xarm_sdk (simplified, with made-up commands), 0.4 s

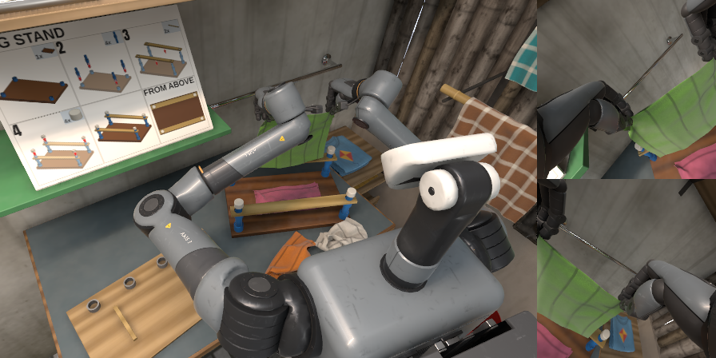R 613 -209 1151, 30 0 -95, 95 0 30, 0, tips 15 39 122, 24 49 124, 6 49 124, -13 48 121. L 619 -17 1152, 29 -4 -96, -95 13 -29, 0, tips 17 -47 122, 25 -59 124, 6 -55 125, -13 -51 121. Base. Camera -119 312 1730, 64 -30 -71, -36 -93 7
right.set_servo_cartesian([613.0, -208.6, 1151.0, 162.7, -0.2, 90.3])
right.set_gripper_position(0)
right.move_thumb(14.9, 38.9, 122.3)
right.move_index(23.6, 48.9, 124.4)
right.move_middle(5.6, 49.2, 123.9)
right.move_ring(-12.6, 47.7, 121.2)
left.set_servo_cartesian([619.5, -17.5, 1152.2, -163.2, 0.1, -97.7])
left.set_gripper_position(0)
left.move_thumb(16.8, -46.8, 122.5)
left.move_index(24.6, -58.6, 123.8)
left.move_middle(5.6, -54.6, 125.0)
left.move_ring(-13.0, -51.4, 121.3)
base.move(0.0, 0.0, 0.0)

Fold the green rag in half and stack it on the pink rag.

right.set_servo_cartesian([585.5, -202.6, 1138.4, 162.1, -0.1, 85.6])
right.move_thumb(20.7, 65.2, 110.3)
right.move_index(22.7, 31.3, 116.5)
right.move_middle(5.6, 41.9, 120.2)
right.move_ring(-12.9, 47.6, 121.2)
left.set_servo_cartesian([613.5, -9.3, 1136.8, -162.2, 0.1, -105.5])
left.set_gripper_position(2)
left.move_thumb(20.8, -71.8, 109.4)
left.move_index(23.0, -45.5, 118.7)
left.move_middle(5.6, -44.3, 120.7)
left.move_ring(-12.7, -51.4, 121.3)
